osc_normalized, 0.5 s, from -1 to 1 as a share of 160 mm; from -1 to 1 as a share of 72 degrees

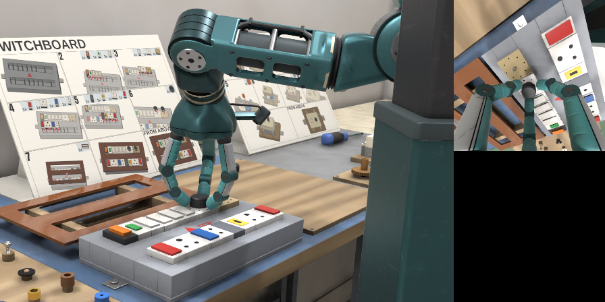R 217 267 55, 1 1 -100, -96 27 -1, 30, tips 0 -23 152, 20 11 152, -20 12 152. Base. Camera -674 335 340, 97 -11 -23, -11 -99 4

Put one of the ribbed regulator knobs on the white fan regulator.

[-0.001, 0.000, 0.106, -0.008, 0.005, 0.000, 0.69, 0.000, 0.019, 0.000, -0.022, -0.015, 0.000, 0.025, -0.011, 0.000, 0.000, 0.000, 0.000]
